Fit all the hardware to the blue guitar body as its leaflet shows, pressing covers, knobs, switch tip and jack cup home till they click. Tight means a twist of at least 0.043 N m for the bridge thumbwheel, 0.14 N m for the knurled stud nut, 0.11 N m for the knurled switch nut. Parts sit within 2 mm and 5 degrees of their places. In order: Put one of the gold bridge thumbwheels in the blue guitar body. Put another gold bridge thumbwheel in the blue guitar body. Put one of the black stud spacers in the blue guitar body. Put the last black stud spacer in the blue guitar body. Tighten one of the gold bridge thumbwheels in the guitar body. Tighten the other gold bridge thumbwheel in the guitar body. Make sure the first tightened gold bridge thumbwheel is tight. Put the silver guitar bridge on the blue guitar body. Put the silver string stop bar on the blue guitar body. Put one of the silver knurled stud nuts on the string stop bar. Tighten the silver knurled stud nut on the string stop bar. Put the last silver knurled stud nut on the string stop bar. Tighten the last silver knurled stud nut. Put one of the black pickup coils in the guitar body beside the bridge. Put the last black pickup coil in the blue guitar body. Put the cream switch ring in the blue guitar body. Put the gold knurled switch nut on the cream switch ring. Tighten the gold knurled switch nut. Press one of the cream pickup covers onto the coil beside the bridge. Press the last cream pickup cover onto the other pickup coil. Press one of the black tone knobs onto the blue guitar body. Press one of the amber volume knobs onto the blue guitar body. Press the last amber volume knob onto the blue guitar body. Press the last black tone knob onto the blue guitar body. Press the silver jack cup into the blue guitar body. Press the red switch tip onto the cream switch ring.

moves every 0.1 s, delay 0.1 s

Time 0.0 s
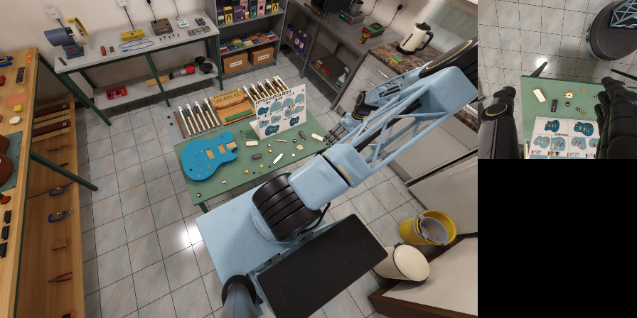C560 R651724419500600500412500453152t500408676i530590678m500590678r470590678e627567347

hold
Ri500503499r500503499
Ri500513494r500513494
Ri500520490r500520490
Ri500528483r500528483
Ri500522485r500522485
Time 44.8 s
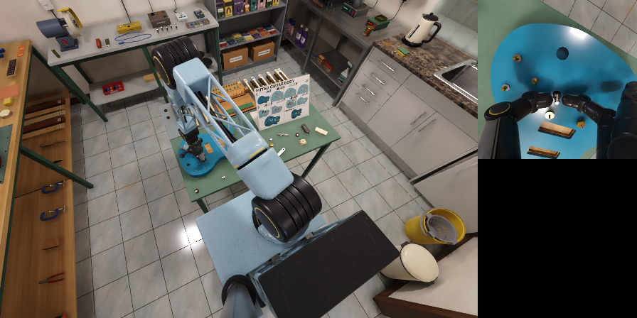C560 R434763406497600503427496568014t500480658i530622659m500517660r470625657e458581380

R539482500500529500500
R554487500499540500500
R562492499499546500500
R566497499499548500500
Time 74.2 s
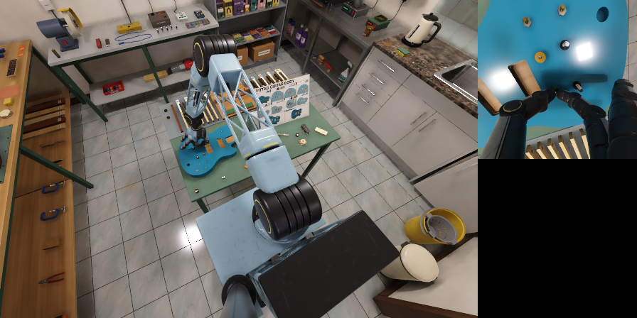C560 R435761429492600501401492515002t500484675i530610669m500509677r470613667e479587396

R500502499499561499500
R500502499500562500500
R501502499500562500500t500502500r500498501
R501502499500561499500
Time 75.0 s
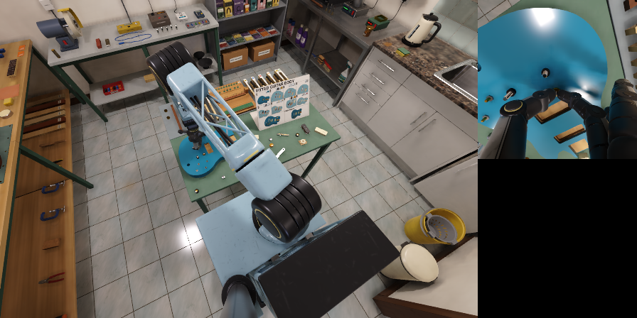C560 R435761429502600506532494595001t500485675i530610669m500509677r470606671e450588376

R500502499500556500500
R500502499500555500500
R500502499500554500500
R500502499499552499500
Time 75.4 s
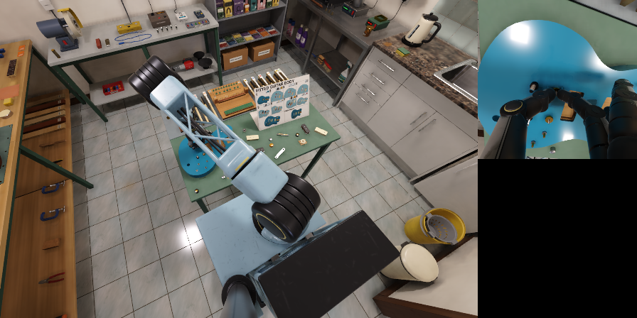C560 R435761429505600503590494543001t500485675i530610669m500509677r470606671e439593367

R500502499499551499500
R500502499500551500500
R499502498500551500500
R499502498500551500500
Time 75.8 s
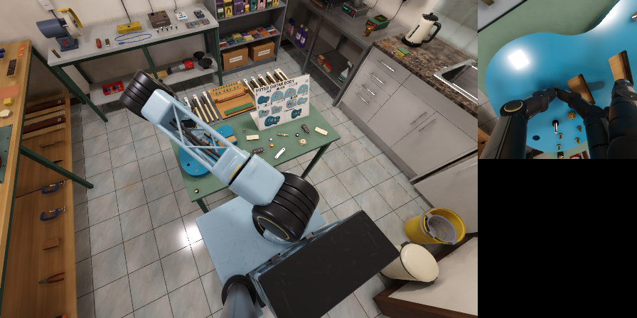C560 R436761429506600498596494472001t500485675i530610669m500509677r470606671e433599361

R499502499499551500500
R500502499499549500500i500503498
R500502499499535500500t500501500i500501499m500499500
Rt500499500i500501500m500501500
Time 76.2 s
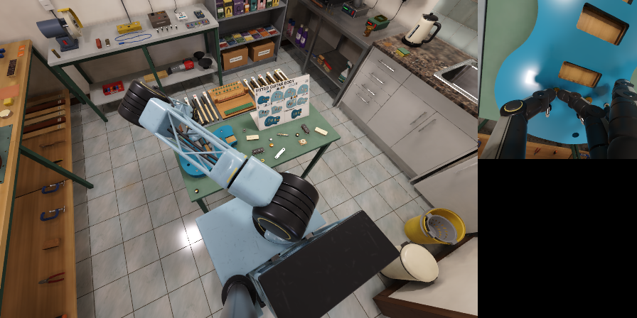C560 R436761429504600494559493420001t500485675i530611668m500509677r470606671e430603358

R500501499500487500500i500499501
R500500499500463500500t500498500m500501500
R500499499500450500500t500498500m500502500
R500499499500448500500t500496500m500503500
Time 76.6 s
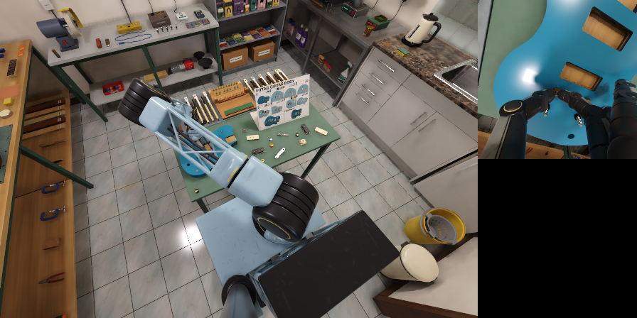C560 R436760429506600496585493448004t500484675i530610669m500511677r470606671e432601360

R500500499500448500500t500495500m500504500e508488507
R500499500500448500500t500496500
R500500500500449500500t500498500i500507494m500505500r500509494
R500500500500448500500i500509493m500504501r500514490
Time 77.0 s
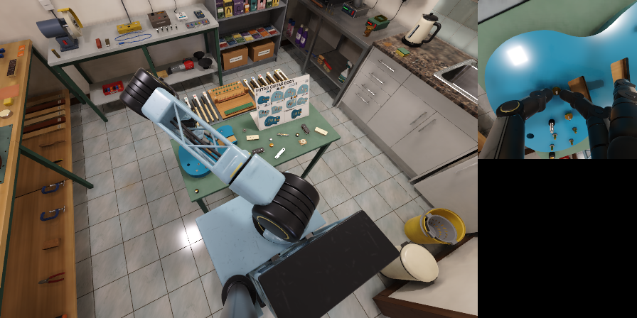C560 R436761429507600501598493519012t500479675i530610669m500515677r470607670e437595364

R501500500500447500500t500500501i500510492r500515489
R500499500500446500500i500510492r500511492
R500499500500446500500m500501500r500506495
R500500499500445500500r500503497
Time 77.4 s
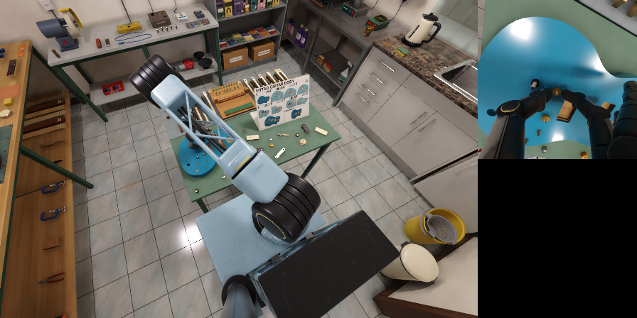C560 R436760429504600506557493582015t500479676i530623659m500518678r470623659e445589372

R500500500500443501500i500502498
R500499500499442501500
R502500500499441500500r500501499
R501500500500440500500
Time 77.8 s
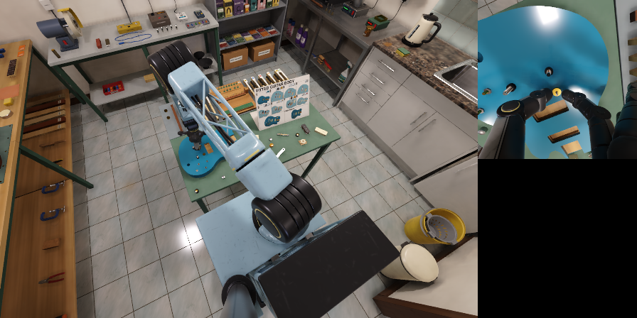C560 R435760429499600506478493597016t500479676i530624657m500518678r470624657e458586382

R500500500500439501500
R500499500499439501500
R501500501499439500500
R500500501500439500500
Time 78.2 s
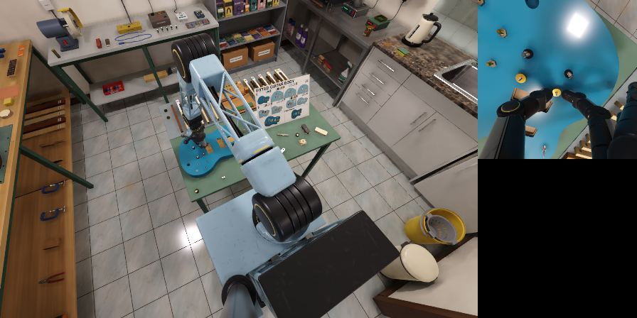C560 R435760429494600503411493545016t500479676i530624657m500518678r470624657e472586391

R500500500500440501500
R501500500499442501500
R502500500499444500500
R501500500500446500500
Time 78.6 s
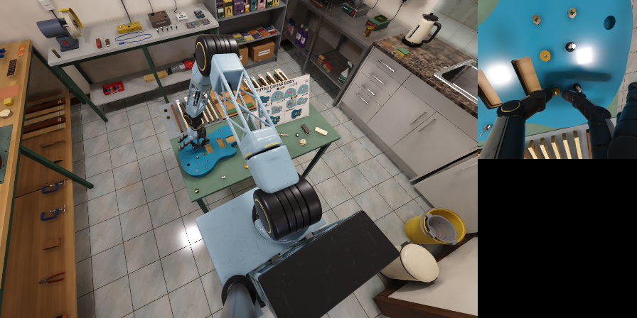C560 R435760428494600497407493464015t500479676i530624657m500518678r470624657e487590400

R499500499500447500500
R500501499500449500500
R500501501500449501500
R501501500500449501500
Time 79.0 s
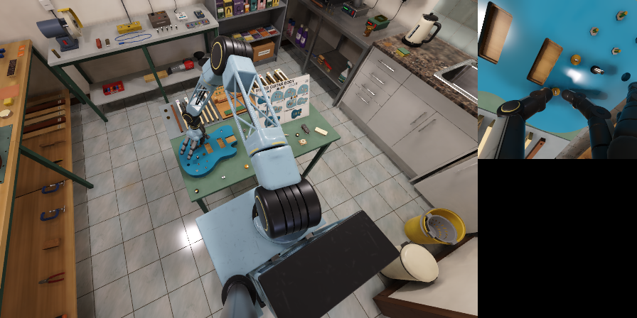C560 R435760428497600494457493410015t500479676i530625657m500518678r470624657e497596405

R501500499500449500500
R500501500500449500500
R499502500500449500500
R499502500500459500500t500504500m500497500
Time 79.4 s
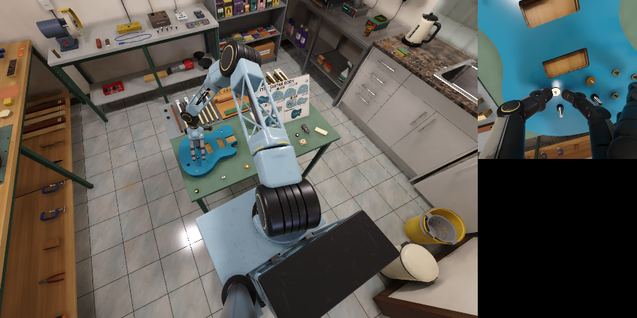C560 R435761429501600493528493404015t500479676i530624657m500518678r470624657e503602408

R500501499500476500500t500505500m500495500
R500501500500491500500t500502500
Rt500500499m500495500
Rm500495500
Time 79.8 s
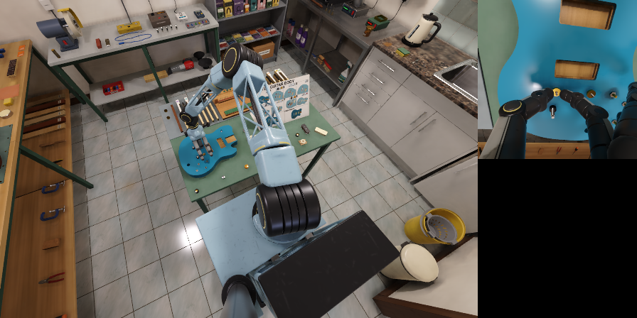C560 R435761429503600493549493413009t500481676i530624657m500513678r470624657e504604408

R500500499t500503499m500498499
Rt500506499i500495504m500495498r500497503
R500500500500511500500i500493506m500497498r500495505
R500500500500530500500i500493506r500493506
R500501499500545500500i500492506m500497499r500492506
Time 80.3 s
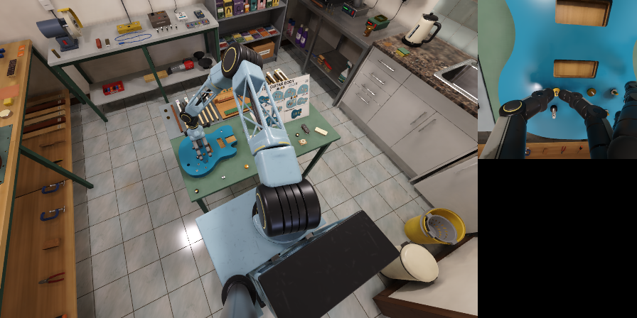C560 R435761429502600493532493405005t500483676i530619662m500511677r470620661e503602407

R500501499500551500500t500504499i500492506m500496499r500492506
R501501499499552500500i500492505r500492506
R501501499499552500500i500493505r500492505
R501501499499551500500i500494504m500497499r500494504
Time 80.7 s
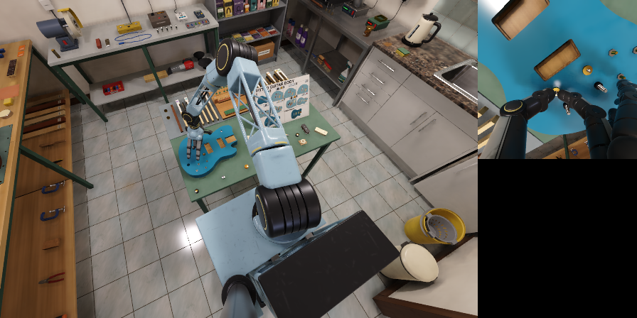C560 R435761429496600493460492409002t500484676i530610668m500510677r470610668e498596405

R500501499500551499500t500504499r500496502
R500502499500552499500r500497502
R500501499500554500500r500498501
R500501499499555500500i500499500
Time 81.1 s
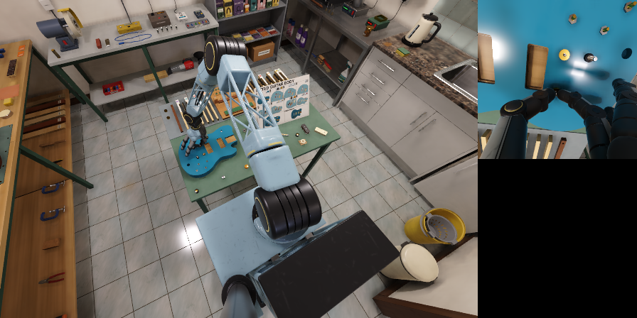C560 R435761429493600497409493460002t500484676i530606671m500510677r470606671e487590400

R500502499499555500500
R500501499500557500500
R500501499500560500500
R500502499500562499500
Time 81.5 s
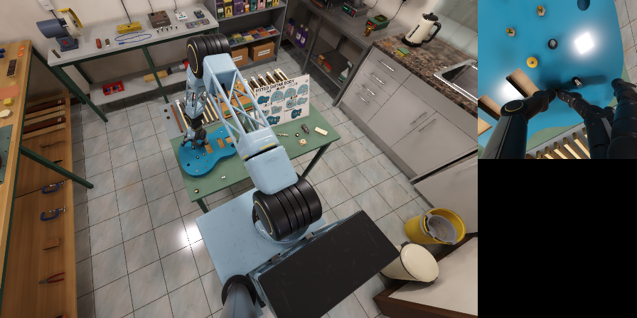C560 R435761429493600502408492539002t500485675i530605671m500510677r470605671e475586393

R500502500500562499500
R499502500500561500500
R500501500500561500500
R500501500500562500500
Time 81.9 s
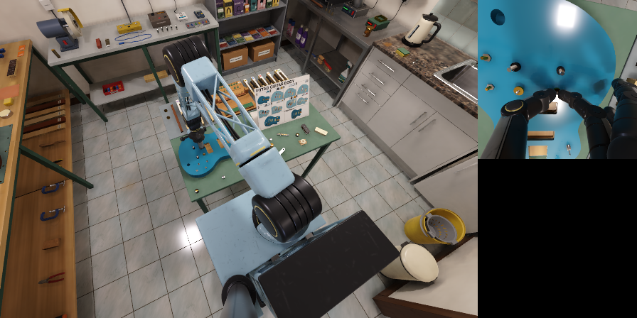C560 R435761429497600506472493596002t500486675i530605671m500511677r470605671e460586384

R500502500500562499500
R500502499500560499500
R500502499500557499500
R500502500500555500500
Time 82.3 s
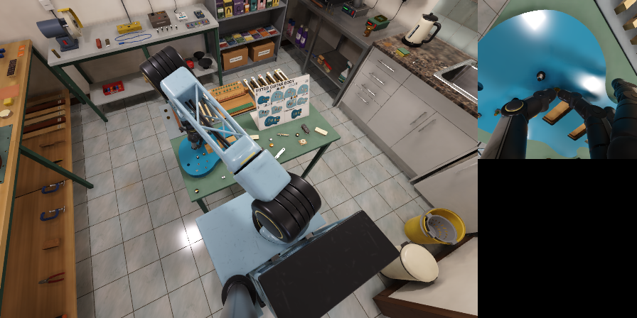C560 R436761429503600505554494584001t500486675i530605671m500511677r470605671e446589373

R500502500500554500500
R500502499500553499500
R500502499500552499500
R500502499500552499500
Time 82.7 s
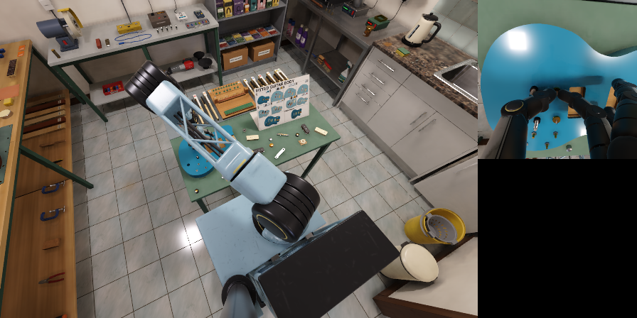C560 R436761429506600501597493523001t500486675i530605671m500511677r470605671e437595364

R501502499500551500500
R501502499499551500500
R500502499499551500500
R500502500499551500500
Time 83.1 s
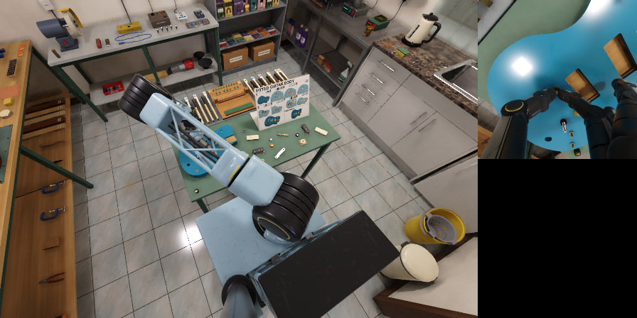C560 R435761429505600496588493452001t500486675i530605671m500510677r470605671e432601359

R501502499500547500500m500497499e490514489
R501502499500531499500t500501500m500499500
R501501499500510499500t500499500m500501500e499502499
R501501499499482500500e510489511
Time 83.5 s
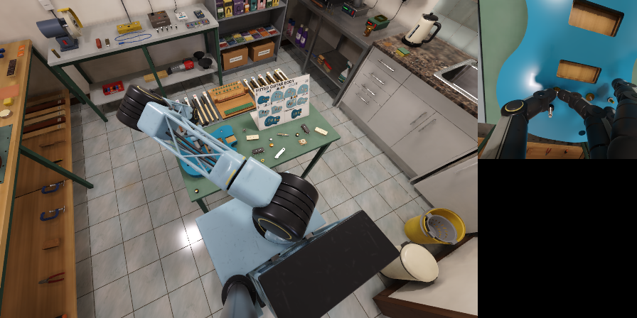C560 R436761429504600495558493419002t500485676i530605671m500510677r470605671e429604357

R502499499499460500500t500498500m500502500
R501498500500450500500
R499499499500448500500t500496500m500504500
R499500499500448500500t500495500m500504500
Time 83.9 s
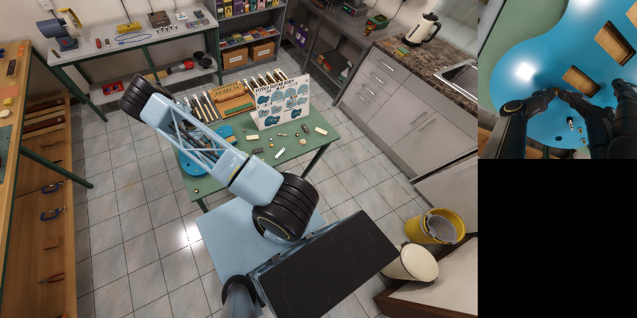C560 R436760429506600498595493468006t500483676i530605671m500513677r470605671e434598362

R500500500500449500500t500496500i500501499m500504500r500501499
R500500500500449500500t500498500i500510494m500503500r500510494
R500499500500448500500i500513492m500503501r500513491
R501500500500447500500i500513491r500513491
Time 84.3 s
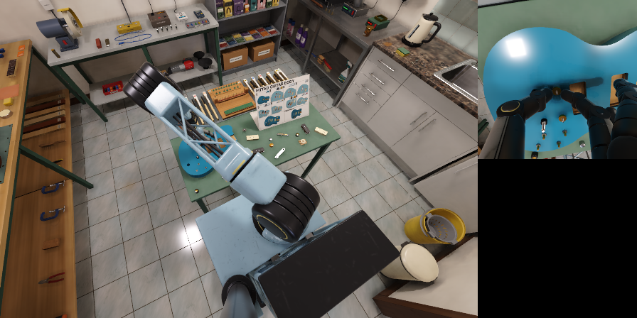C560 R436760429507600503591493540014t500480676i530614666m500517677r470613666e440593367

R501500500500446501500i500510492r500510492
R500499500500446501500r500507494
R500499500500444500500i500505496
R500499500500441500500
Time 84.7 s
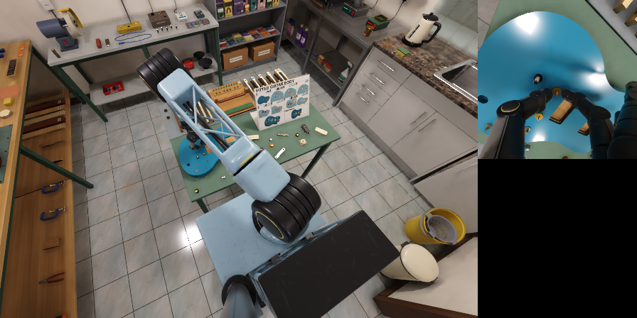C560 R435760429502600507536493593015t500480676i530624658m500518678r470623658e450587376

R501501499499440500500r500502499
R501502500499440500500
R500502501500449501500t500503500m500497500
R500501501500470501500t500505500m500495500
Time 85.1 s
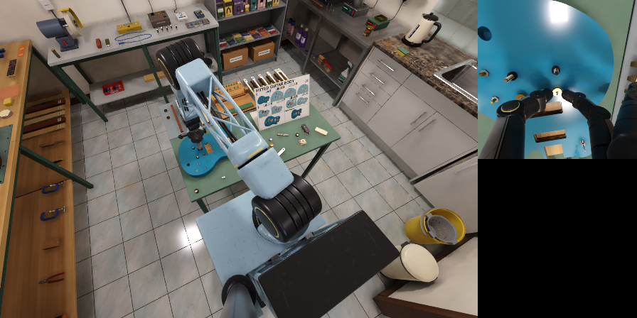C560 R435761429497600506456493589014t500480676i530625657m500518678r470625657e462586385

R500500500500488501500m500495500
R500500500t500499500m500495500
Rm500495500
Rt500503499m500497498r500499501
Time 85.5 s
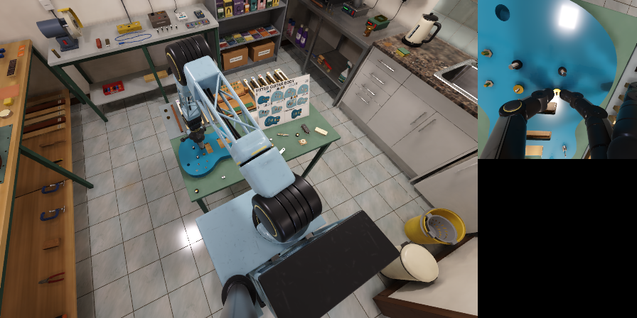C560 R435761429496600506446493584008t500481676i530625657m500513679r470625657e465586387

Rt500506498i500496504m500495497r500495504
R501501499499511500500i500493506r500493506
R501501500499534500500i500492507r500493506
R500501500500553499500i500494505r500492506
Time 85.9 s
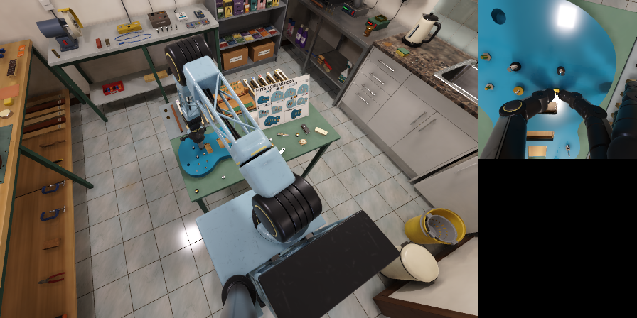C560 R435761429497600506464494593003t500485675i530619662m500511677r470619662e462586385

R500501499500561499500i500495504r500493505
R500501499500561499500t500502500
R502501500500560500500m500496499r500494504
R501501499500559499500r500494504
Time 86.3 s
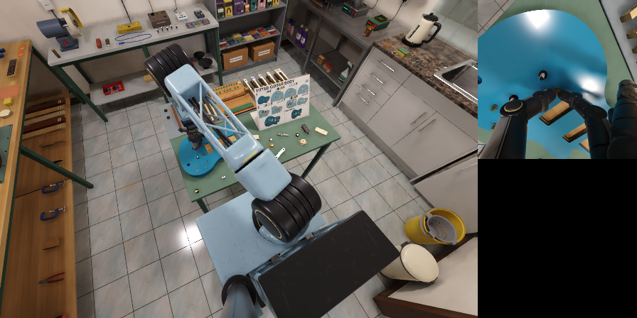C560 R435761429502600505546494589001t500486675i530615666m500511677r470612667e449588375

R500501499500558499500
R499501500500556499500r500496502
R500502500500555499500m500496499
R500501500500554500500
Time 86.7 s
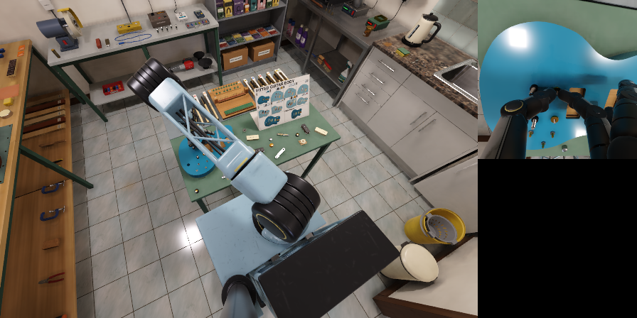C560 R436761429506600501596494529001t500486675i530614666m500510677r470606671e438594366

R500502500500553500500
R500502500500552499500t500502500
R500501500500552499500
R500502500500552499500
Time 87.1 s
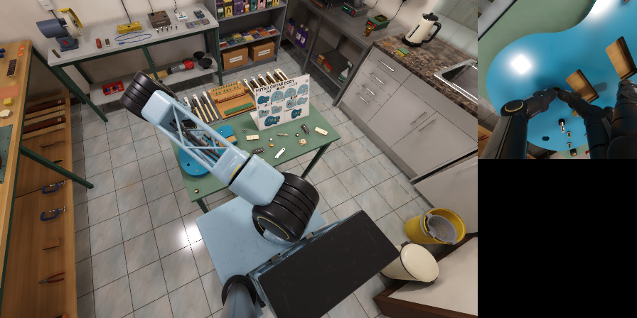C560 R435761429506600496590493457001t500486675i530614666m500510677r470605671e433600361

R501502501500549500500m500497499
R502501500500533500500t500500499m500499500
R502501500500517500500t500499500m500501500
Rt500499500
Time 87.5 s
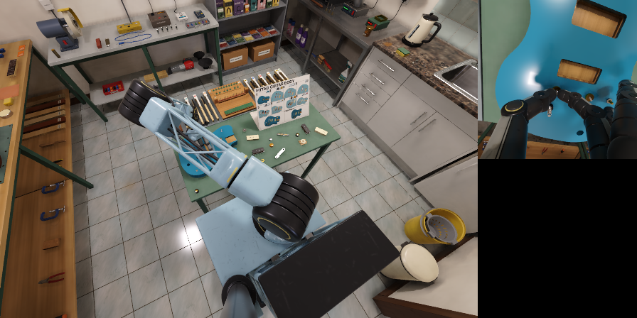C560 R435761429503600494559493419001t500486675i530614666m500510677r470605671e431603359

Rt500499500m500502500
Rt500498500m500502500
Rt500496500m500504500
Rt500494500m500504500
R501498500t500494500
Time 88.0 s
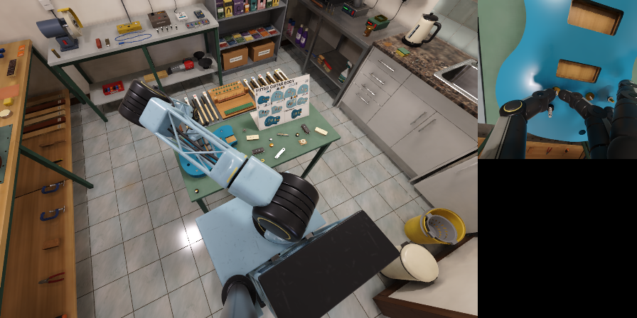C560 R435761429503600494558493419006t500483675i530614666m500513677r470605671e431603359

R500493499500499500500m500502500
R499487498500495500500t500497500i500502499m500503500r500503498
R499486497500484500500t500499501i500506495m500504501r500511493
R501489497500471500500i500507494m500504501r500513491
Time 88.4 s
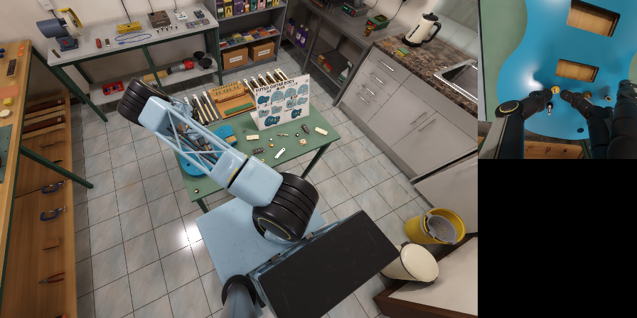C560 R435758428504600494562493422014t500478675i530615665m500516677r470607670e431599358

R502493497500460500500i500505496r500513491
R503496495500454500500i500505496r500509493
R502498494500452500500i500505496m500501500r500506495
R502499494500451500500i500505495r500503497
